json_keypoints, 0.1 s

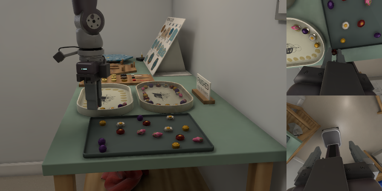R 333 -106 234, 0 0 -100, 0 -100 0, 94. L 243 424 55, 1 0 -100, 23 -97 1, 18. Base. Camera 708 -193 304, -43 86 -28, 89 45 -1
{"right": {"points": [333.7, -105.7, 354.1, 333.4, -48.7, 234.1, 333.4, -162.7, 234.1]}, "left": {"points": [241.8, 424.0, 174.9, 247.2, 404.9, 55.0, 238.4, 442.2, 54.8]}, "base": [0.0, 0.0, 0.000]}

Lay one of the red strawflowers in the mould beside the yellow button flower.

{"right": {"points": [333.3, -105.6, 354.2, 333.2, -48.6, 234.2, 333.2, -162.6, 234.2]}, "left": {"points": [213.1, 460.1, 173.6, 216.0, 442.6, 53.5, 212.1, 479.3, 53.7]}}
